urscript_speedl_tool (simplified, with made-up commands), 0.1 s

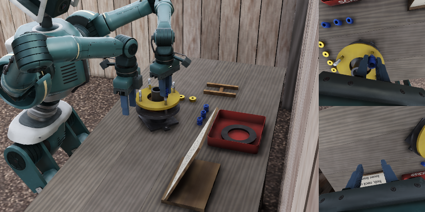R -115 686 1153, 0 100 0, 33 0 94, 46. L 2 732 1335, 0 100 0, -66 0 -75, 20. Base. Camera 898, -1 51 86, 100 3 0

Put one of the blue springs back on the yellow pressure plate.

right: speedl(in_tool([0.000, 0.000, 0.000, 0.00, 0.00, 0.00]), a=5)
right: rq_move(148)
left: speedl(in_tool([-0.002, -0.001, 0.029, 0.00, 0.00, 0.00]), a=5)
left: rq_move(255)
set_base([0.000, 0.000, 0.00])
